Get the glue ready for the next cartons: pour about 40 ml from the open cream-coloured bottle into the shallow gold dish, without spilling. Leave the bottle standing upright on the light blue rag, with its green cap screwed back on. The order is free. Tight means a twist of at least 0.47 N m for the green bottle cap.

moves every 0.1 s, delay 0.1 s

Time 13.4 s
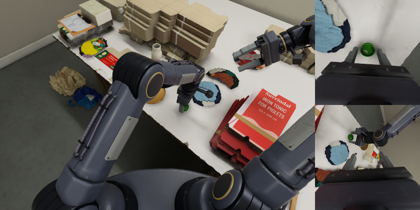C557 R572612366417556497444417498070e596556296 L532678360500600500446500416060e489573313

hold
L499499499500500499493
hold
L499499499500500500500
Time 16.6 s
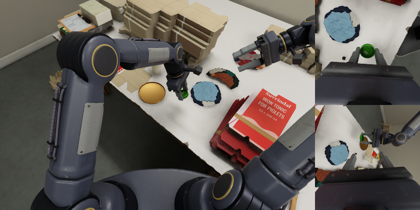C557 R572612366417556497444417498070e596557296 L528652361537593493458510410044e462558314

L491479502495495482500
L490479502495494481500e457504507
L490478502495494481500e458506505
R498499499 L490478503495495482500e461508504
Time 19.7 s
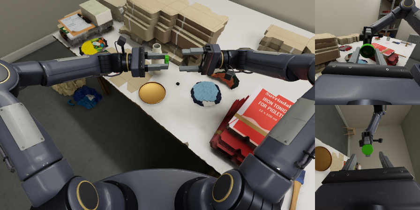C557 R521611369400500496500400500070e596567308 L509612368600500504504500400044e404578313

R476499498
R474499498
R475499498
R479500498501500500497
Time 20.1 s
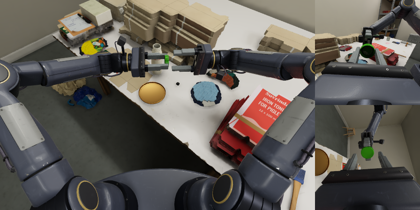C557 R512612369400500496500400500063e593567310 L509612368600500504504500400044e404578313

R488500498
R496499499
hold
R500499499500500500493
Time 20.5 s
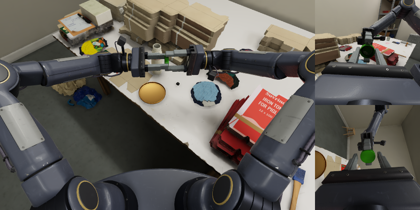C557 R507612368400500496500400500060e592567312 L509612368600500504504500400044e404578313

hold
R500499499500500500493
hold
R500499499500500500493
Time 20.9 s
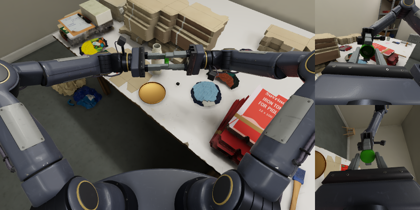C557 R507612368400500496500400500046e592567312 L509612368600500504504500400044e404578313

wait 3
R500500499500500500493 L501499499500500500516
R500500499500500500504
hold
L500499499
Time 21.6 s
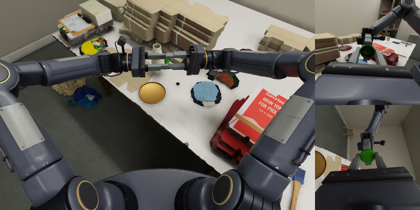C557 R507612368400500496500400500043e592567312 L510612368600500504504500400045e404578313

hold
hold
R504499499 L495500498500500500540
R513499499 L487500498
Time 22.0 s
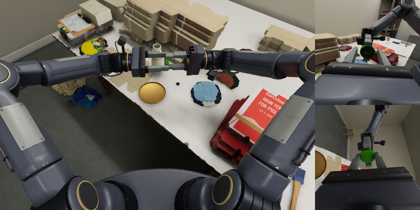C557 R507612368400500496500400500043e592567312 L510612368600500504504500400060e404578313

R526500502500501498500 L478504503500498501500
R538501506500500494500 L471511512500496501500
R541503511501500489500 L472520522500492502500
R537505515501500485500 L479529532499489504500
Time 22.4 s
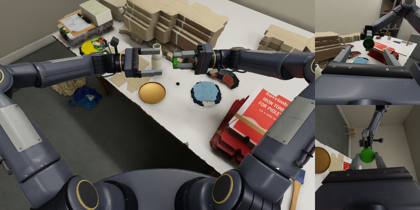C557 R519612370400506496494400500043e594566308 L500615372600501508508500400100e400579311

R532506517501500483500 L485533537498487504500
R529506518501500481500 L487535539499486504500
R527505517500500481500 L486535539499486505500
R528505518501500481500 L486535540498485505500
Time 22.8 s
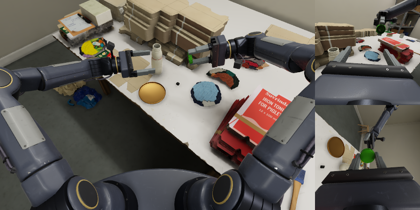C557 R531615377404527496473404499043e592564309 L494627385597506524524499403100e400585314

R528506518501500481500 L487534539499485505500
R529506518501500481500 L486535538499486505500
R528505517501500481500 L489535536499487504500
R525504515501500483500 L497533532499489503500
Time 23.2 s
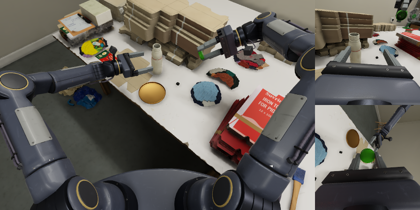C557 R544617385415553497447415498043e588564312 L488643402589514543544500410100e402595319

R521503512500501486500 L504529525499492502500
R515502508500501490500 L509521516
R509501504500500494500 L509512507
hold
